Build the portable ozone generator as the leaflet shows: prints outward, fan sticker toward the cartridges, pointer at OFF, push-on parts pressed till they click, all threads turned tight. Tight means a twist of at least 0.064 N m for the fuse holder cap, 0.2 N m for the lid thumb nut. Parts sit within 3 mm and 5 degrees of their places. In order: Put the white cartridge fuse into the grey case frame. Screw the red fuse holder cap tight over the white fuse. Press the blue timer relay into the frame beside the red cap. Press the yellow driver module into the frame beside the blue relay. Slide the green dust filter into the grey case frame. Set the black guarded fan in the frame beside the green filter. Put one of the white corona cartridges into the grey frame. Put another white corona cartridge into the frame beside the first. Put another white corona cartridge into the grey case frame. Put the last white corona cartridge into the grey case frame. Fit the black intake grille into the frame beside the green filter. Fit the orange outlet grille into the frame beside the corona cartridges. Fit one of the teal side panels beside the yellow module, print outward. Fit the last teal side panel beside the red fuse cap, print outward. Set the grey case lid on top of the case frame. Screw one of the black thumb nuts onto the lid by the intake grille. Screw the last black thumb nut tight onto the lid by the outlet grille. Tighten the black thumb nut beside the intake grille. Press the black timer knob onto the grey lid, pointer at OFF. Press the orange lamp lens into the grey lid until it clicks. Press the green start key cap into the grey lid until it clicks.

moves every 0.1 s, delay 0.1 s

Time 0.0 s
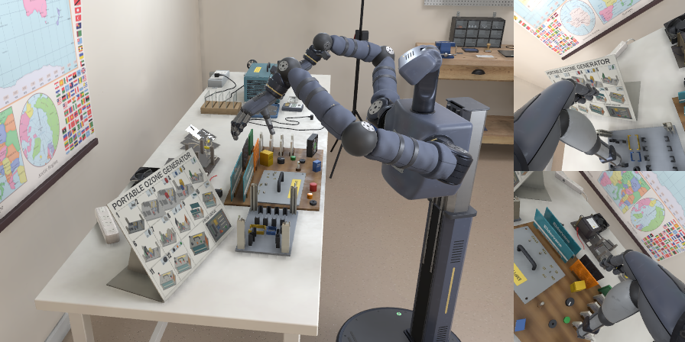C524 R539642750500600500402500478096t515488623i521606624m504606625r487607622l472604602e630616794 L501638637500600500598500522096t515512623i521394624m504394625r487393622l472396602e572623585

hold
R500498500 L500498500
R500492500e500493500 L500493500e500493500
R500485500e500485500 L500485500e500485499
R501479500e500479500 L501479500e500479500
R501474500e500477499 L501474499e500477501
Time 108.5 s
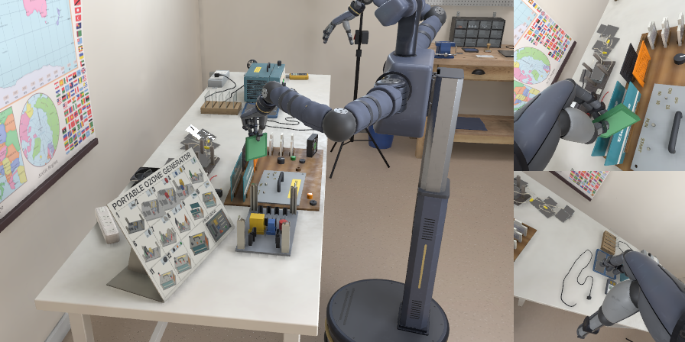C524 R591610848500600500405500530096t515488623i521606624m504606625r487607622l472604602e691584840 L502664692498600502559503420003t515462624i523444625m507444625r490457556l478458551e564622607

L504504445500515500500
L503504445500515500500
L503505445500515500500
L504506445500515500500
L504506445500515500500
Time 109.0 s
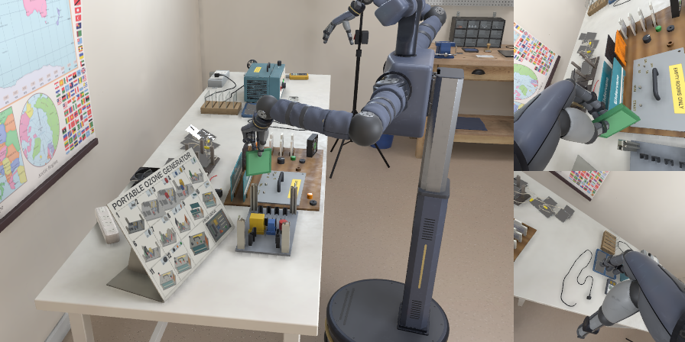C524 R591610848500600500405500530096t515488623i521606624m504606625r487607622l472604602e691583840 L504666662498600503536504407003t515462624i523444625m507444625r490457556l478458551e579621599

L504507446500515500500
L504508446500514500500
L503509446500513499500
L503510446500513499500i499508497
L503512446499512500500
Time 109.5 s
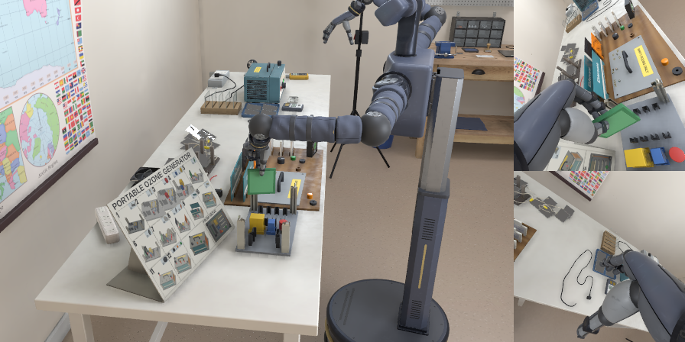C524 R591610848500600500405500530096t515488623i521606624m504606625r487607622l472604602e691583840 L507670633499600505510505401003t515462624i523444625m507444625r490457556l478458551e583620597

L504514447499512500500
L503517450499511500500
L503522455499510500500
L502525468499508499500
L501523483499505499500e484504507
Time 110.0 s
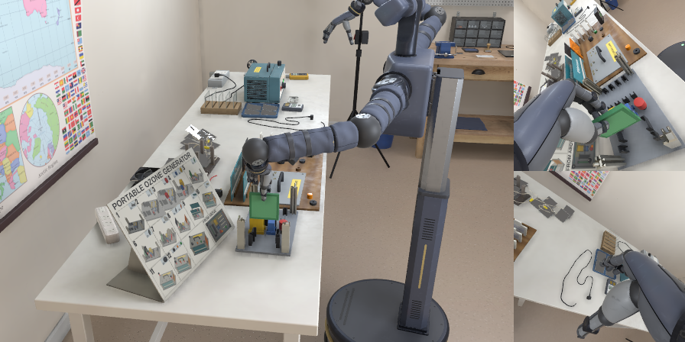C524 R591610848500600500405500530096t515488623i521606624m504606625r487607622l472604602e691584840 L509678605500600506490506401003t515462624i524444625m507444625r490457556l478458551e576623600

L500517494
hold
hold
hold
hold
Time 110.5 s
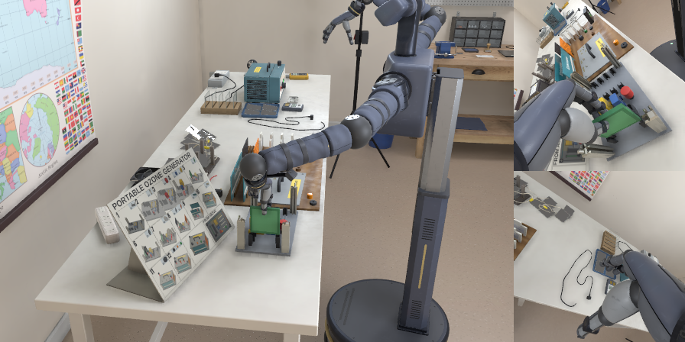C524 R591610848500600500405500530096t515488623i521606624m504606625r487607622l472604602e691583840 L509685601501600505485505401003t515462624i524444625m507444625r490457556l478458551e572624602

L499501501499500500500
L498502502499499500500
L499502502498498501500
hold
L500500500
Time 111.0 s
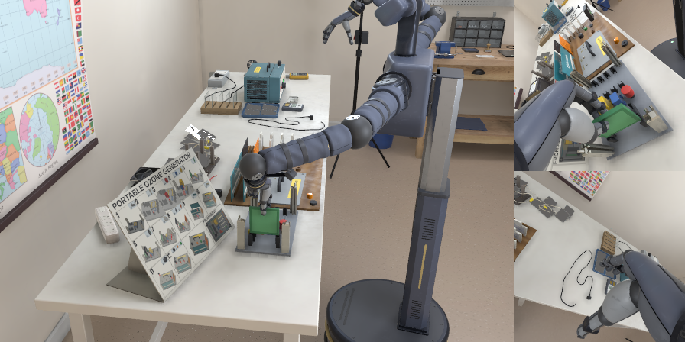C524 R591610848500600500405500530096t515488623i521606624m504606625r487607622l472604602e691583840 L509686601500600503487503401003t515462624i524444625m507444625r490457556l478458551e573624602

hold
hold
hold
L500502501500499500500
L501505501
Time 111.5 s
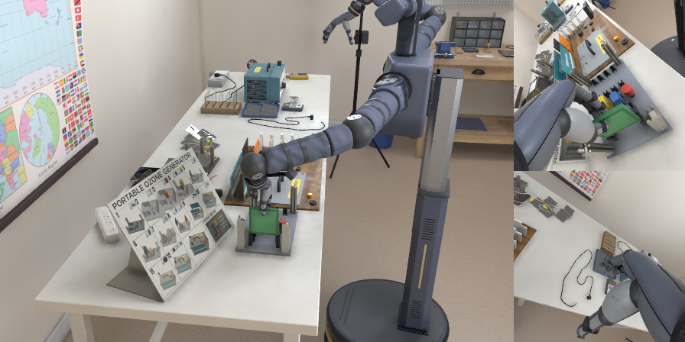C524 R591610848500600500405500530096t515488623i521606624m504606625r487607622l472604602e691583840 L508686601500600503487503401003t515462624i524444625m507444625r490457556l478458551e573624602

L501507500500499499500
L500509499
L500514500
L500517500
L500515500
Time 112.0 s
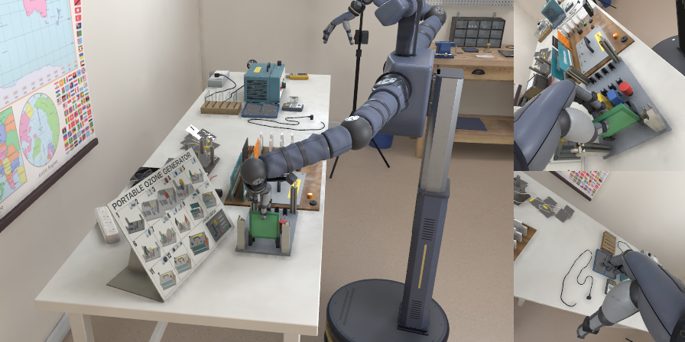C524 R591610848500600500405500530096t515488623i521606624m504606625r487607622l472604602e691583840 L509691601501600503488503401003t515462624i524444625m507444625r490457556l478458551e572625602

L500511500t503482493
L501508500
L500506500
L500503500
hold
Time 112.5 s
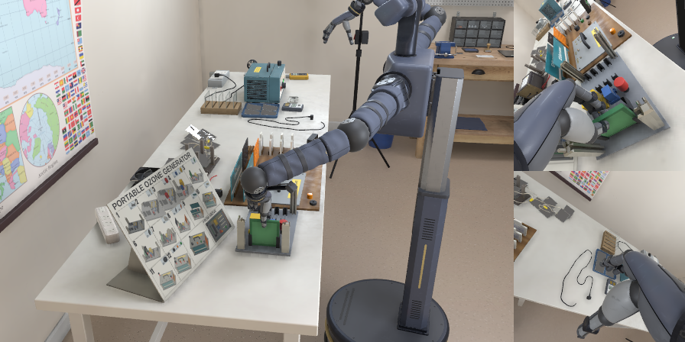C524 R591610848500600500405500530096t515488623i521606624m504606625r487607622l472604602e691583840 L509697601501600503489503401003t516462624i524444625m507444625r490457556l478458551e571627603

hold
L500500500t502486495i498506498m499507497
Lt501495499i499502499m499502499
Lt500501500i500499500m500499500
L500498500t500502500i501498500m500498500
L500491500t500503500i500497500m501497500
L501483503t500504500i500496500m500496500
L505477516500501500500t500512500i500489500m500489500r500502504l500501504
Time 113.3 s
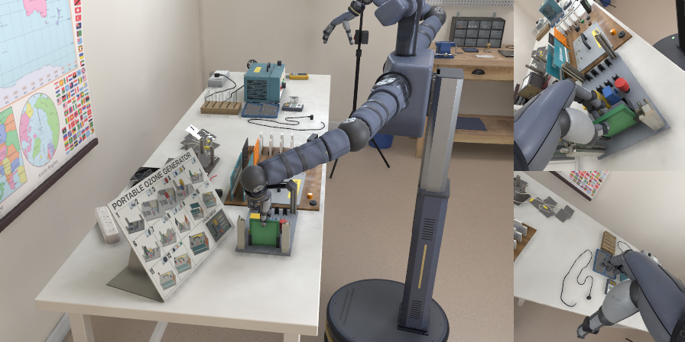C524 R591610848500600500405500530096t515488623i521606624m504606625r487607622l472604602e691583840 L509694601501600503488503401009t515465624i524441625m507441625r490457556l478458551e571627603

L510475532t500519500i500481500m499482500l500501503
L513479544500501500500t500524500i500476500m499477500r500502507l501502506
L515485551500502500500t500527500i499473500m500474500l501500503
L516490553t500523500i499478500m500477500r500500502l500500503
L515492553501502500500r500500502l500500502
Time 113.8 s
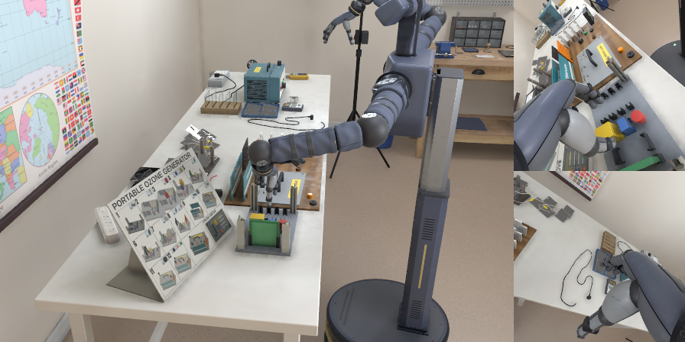C524 R591610848500600500405500530096t515488623i521606624m504606625r487607622l472604602e691583840 L515684622500600502486502401068t515495625i524411626m507412626r490459563l478460556e582622597

L515494553501502500500r500500502
L516495554501502500500
L516495554501502500500r500500502l501500501
L516495553500503500500
L516496553r500501501
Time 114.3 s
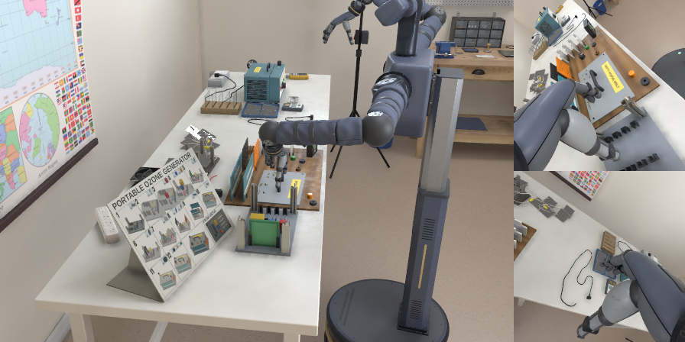C524 R591610848500600500405500530096t515488623i521606624m504606625r487607622l472604602e691583840 L523681651500600502482502402089t515505625i523402626m507401626r490459565l479460558e586620596

L515497553501502500500l500501501
L515497554501503500500
L516498554500503500500
L516498553500502500500e475505511
L516498553500502500500e472504514
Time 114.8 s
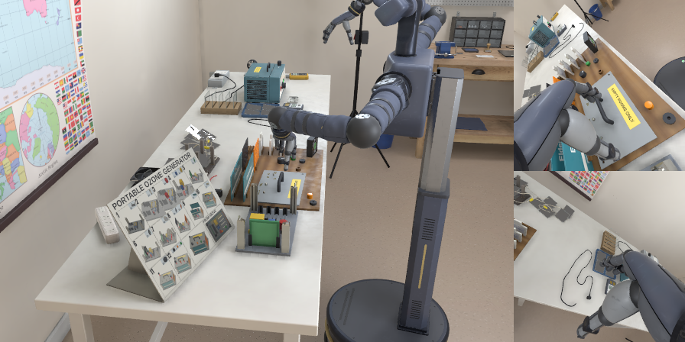C524 R591610848500600500405500530096t515488623i521606624m504606625r487607622l472604602e691583840 L531679680500600501477501403089t515505625i523402626m507401626r490460566l479461560e578623599

L515498553501503500500e468504519
L516499553501503500500
L515499553500502500500
L516499553500502500500
L516499554500503500500
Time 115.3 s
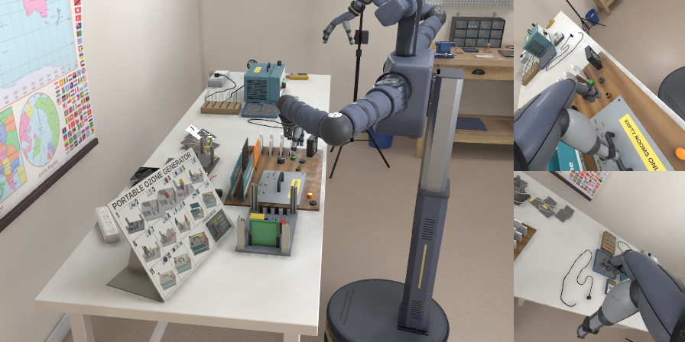C524 R591610848500600500405500530096t515488623i521606624m504606625r487607622l472604602e691584840 L539679708501600501473501404089t515505625i523402626m507401626r490460566l479461560e560626610

L516500554e464503540
L515501553501502501500e467501543
L515501553501502501500e469501548
L516502553500502500500
L516501553500502500500
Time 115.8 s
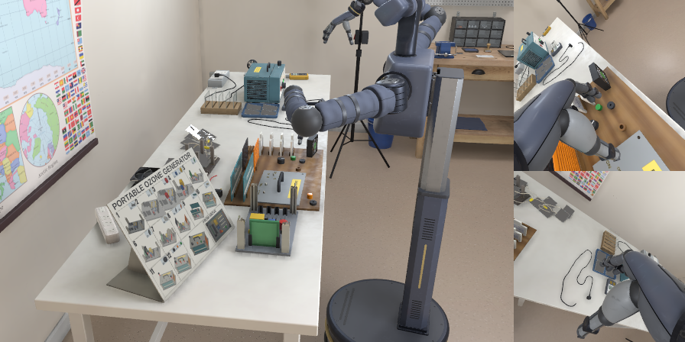C524 R591610848500600500405500530096t515488623i521606624m504606625r487607622l472604602e691584840 L548679737500600500469500405089t515505625i523402626m507401626r490460566l479461560e541628633

L516502553500502500500
L516503553501502501500
L516505553501502501500e489501555
L515506552500502500500
L514507550500502500500
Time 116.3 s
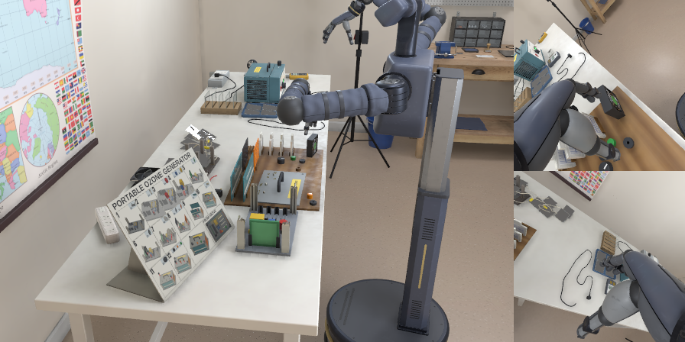C524 R591610848500600500405500530096t515488623i521606624m504606625r487607622l472604602e691584840 L556681766500600500465500406089t515505625i523402626m507401626r490460566l479461560e530629663

L513509545
L509512531501501500500
L505512517
L502508506
hold
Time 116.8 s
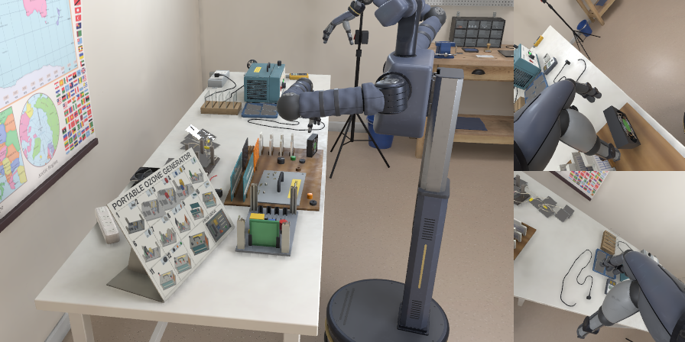C524 R591610848500600500405500530096t515488623i521606624m504606625r487607622l472604602e691584840 L561686784501600499463500407089t515505625i523402626m507401626r490460566l479461560e531633685

hold
hold
L499509499
L498519499
L498524498500501500500
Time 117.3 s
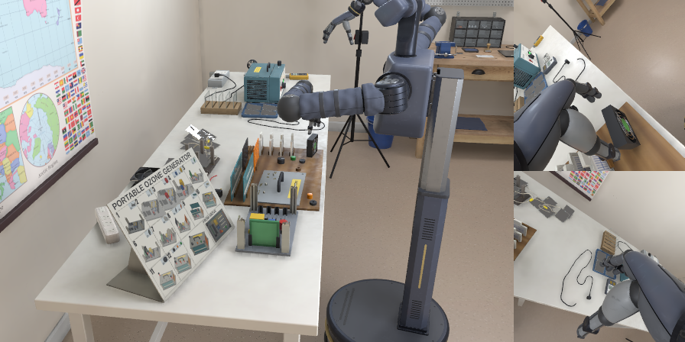C524 R591610848500600500405500530096t515488623i521606624m504606625r487607622l472604602e691584840 L561689784500600500463500407089t515505625i523402626m507401626r490460566l479461560e531634685

L499525498e502509499
L500522499e502508500
L500516500
L500509500
L500502500
